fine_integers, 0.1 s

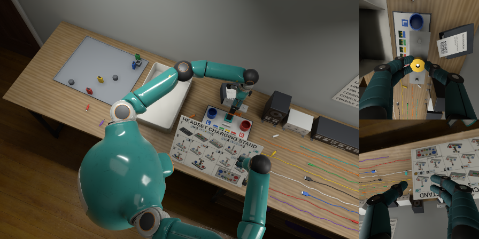R 498 -139 329, 19 16 -97, -67 74 -1, 47, tips 0 -33 146, 12 31 146, -12 31 146. L 618 214 227, -4 -1 -100, 64 77 -3, 20, tips 0 18 145, 12 -18 146, -12 -19 146. Base. Camera 55 -317 1492, 18 38 -91, 95 -32 6
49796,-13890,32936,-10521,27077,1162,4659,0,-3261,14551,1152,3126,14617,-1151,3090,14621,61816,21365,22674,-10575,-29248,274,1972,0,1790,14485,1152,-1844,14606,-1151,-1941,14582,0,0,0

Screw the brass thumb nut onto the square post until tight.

49790,-13899,32912,-10521,27080,1165,4659,0,-3258,14557,1151,3148,14617,-1151,3055,14620,61922,21265,22674,-17848,-25598,347,520,0,-196,13582,1151,-300,14000,-1152,-367,13998,-13,13,1
